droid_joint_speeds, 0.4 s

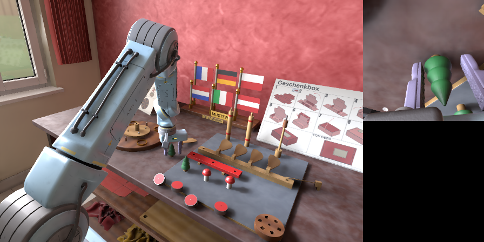R joints -4 45 20 100 -35 45 -25, 565 158 22, 0 0 -100, 77 -64 1, 44. Torso joints 451. Base. Camera -16 -336 500, 74 54 -41, 60 -80 3

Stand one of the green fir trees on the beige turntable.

[0.00, 0.01, 0.00, 0.00, 0.00, -0.01, 0.00, 0.39, 0.000, 0.000, 0.000, 0.000]
